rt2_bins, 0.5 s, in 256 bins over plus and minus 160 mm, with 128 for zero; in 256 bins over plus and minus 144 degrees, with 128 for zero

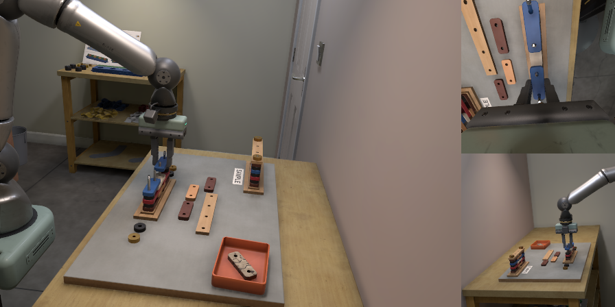R 132 -389 101, 0 0 -100, 3 100 0, 25. Base. Camera -752 -579 501, 93 2 -38, 5 -99 8

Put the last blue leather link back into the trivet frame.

0 128 128 116 128 128 128 204 128 128 128
